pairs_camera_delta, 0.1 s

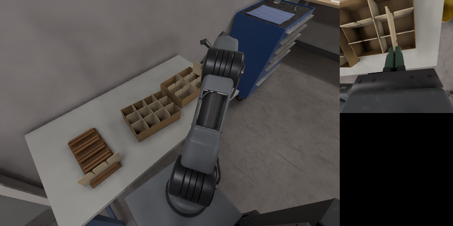R 193 -243 854, -24 35 90, 75 -52 41, 2. Base. Camera 698, 0 -61 -79

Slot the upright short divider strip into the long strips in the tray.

position x=-3 y=-3 z=+3 grip=-2 | base forward=+0 left=+0 turn_left=+0.0
